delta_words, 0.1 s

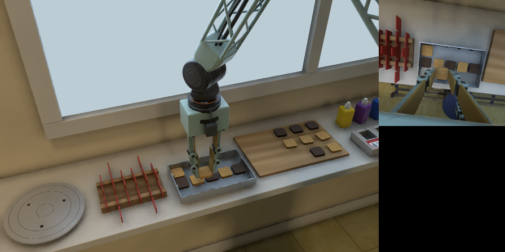R 36 791 846, 1 100 1, 95 -1 31, 41. Camera 873, -1 60 80, 100 1 0

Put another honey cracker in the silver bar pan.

R left 28 down 5 near 29 tipnear 1 tipleft 1 close 3
